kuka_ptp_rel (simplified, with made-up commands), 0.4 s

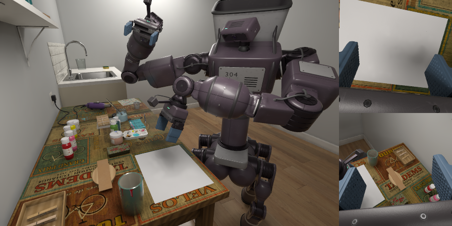R joints 26 79 58 142 -104 85 20, 494 -374 489, 94 10 -33, 22 -91 35, 94. L joints 98 14 -63 89 -127 84 45, 618 -220 158, 30 -30 -91, -70 -71 0, 94. Torso joints 137. Camera 1144 13 450, -86 -36 -35, -38 93 -2

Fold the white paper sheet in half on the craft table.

L: PTP_REL {A1 -5.80, A2 -0.76, A3 -4.56, A4 -2.14, A5 -5.41, A6 -5.86, A7 -0.18}
